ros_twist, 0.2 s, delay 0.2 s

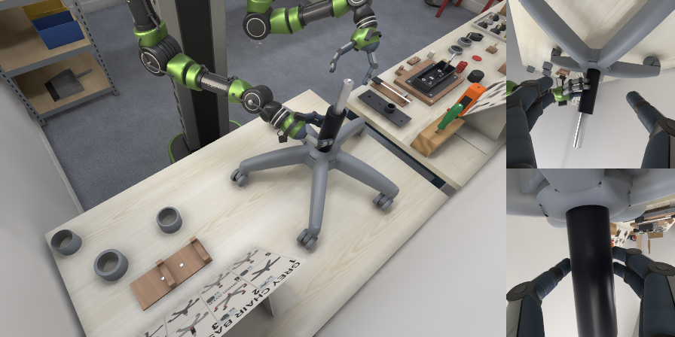R 563 187 211, 35 87 -34, -93 37 0, 47, tips 0 -31 145, 12 33 147, -12 33 147. L 421 355 276, 44 -63 -64, 74 66 -14, 95, tips 0 57 146, 12 -56 147, -12 -55 147. Base. Camera 967 -295 855, -49 28 -83, 44 90 4

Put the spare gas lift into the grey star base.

right_twist: {linear: {x: -0.008, y: -0.020, z: 0.012}, angular: {x: 0.00, y: 0.00, z: 0.00}}
right_gripper: {position: 0.054}
right_thumb: {thumb_x: 0.000, thumb_y: -0.015, thumb_z: 0.000}
right_index: {index_x: 0.000, index_y: 0.017, index_z: 0.000}
right_middle: {middle_x: 0.000, middle_y: 0.017, middle_z: 0.001}
left_twist: {linear: {x: 0.002, y: 0.000, z: -0.001}, angular: {x: 0.00, y: 0.00, z: 0.00}}
left_gripper: {position: 0.096}
left_thumb: {thumb_x: 0.000, thumb_y: 0.000, thumb_z: 0.000}
left_index: {index_x: 0.000, index_y: 0.000, index_z: 0.000}
left_middle: {middle_x: 0.000, middle_y: 0.000, middle_z: 0.000}
cmd_vel: {linear: {x: 0.000, y: 0.000}, angular: {z: 0.00}}
